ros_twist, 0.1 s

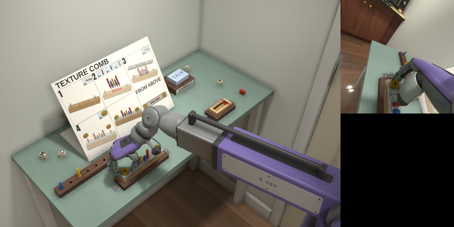R 695 91 60, 0 0 -100, 67 74 0, 29, tips 15 25 122, 23 69 123, 6 69 123, -8 30 76, -18 32 67. Base. Camera 115 638 1030, 43 -59 -68, -81 -59 0

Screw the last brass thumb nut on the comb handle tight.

twist: {linear: {x: 0.000, y: 0.000, z: 0.000}, angular: {x: 0.00, y: 0.00, z: 0.00}}
gripper: {position: 0.029}
thumb: {thumb_x: 0.000, thumb_y: 0.000, thumb_z: 0.000}
index: {index_x: 0.000, index_y: 0.000, index_z: 0.000}
middle: {middle_x: 0.000, middle_y: 0.000, middle_z: 0.000}
ring: {ring_x: 0.000, ring_y: 0.000, ring_z: 0.000}
little: {little_x: -0.002, little_y: 0.007, little_z: 0.035}
cmd_vel: {linear: {x: 0.000, y: 0.000}, angular: {z: 0.00}}
